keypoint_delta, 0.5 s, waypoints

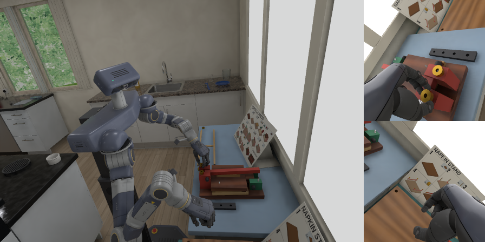R -7 645 493, 0 100 0, 100 0 4, 18, tips 15 24 125, 16 69 125, 7 44 74, -10 40 66, -22 39 59. L 16 745 947, 0 100 1, -71 -1 71, 19, tips 15 -32 124, 24 -66 126, 6 -65 124, -10 -40 64, -21 -39 58. Base. Camera 887, -6 43 90, 99 13 0

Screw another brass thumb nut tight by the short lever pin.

R500500500505500501496500501t500499500i500500500m500500500r500500500l500500500 L503499502533501494468501503t501490498i499507498m500502499r500500494l501499496 B500500500
